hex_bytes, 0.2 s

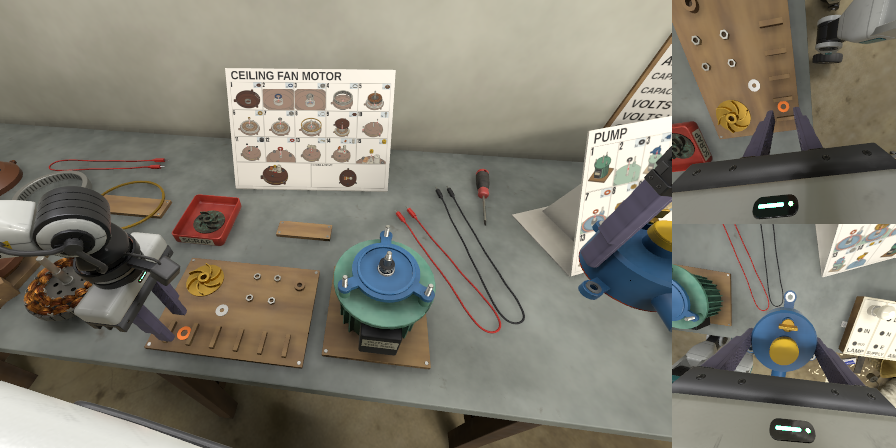R 375 299 213, 0 100 0, 99 0 -12, 108. L -286 501 225, 0 100 1, -12 1 -99, 36. Base. Head 15 48. Camera 560, 0 74 67, 100 0 0

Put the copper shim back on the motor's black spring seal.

8008008008008008003CD809802854800800800B8F800800800800800
